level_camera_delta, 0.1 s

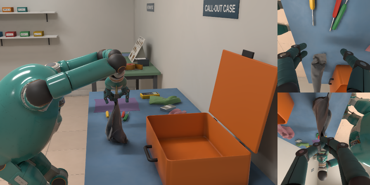R -106 384 1292, -10 76 64, -99 0 -15, 0, tips 0 -4 144, 12 0 146, -12 3 146. L -120 482 1566, 3 98 -19, 99 0 15, 90, tips 0 54 146, 12 -53 147, -12 -53 147. Base. Camera 1419, 0 27 96, 100 1 0

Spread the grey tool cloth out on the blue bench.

R503515481497500499500t500523486i500481489m500480489 L501506493505500500501t500500500i500499500m500500501
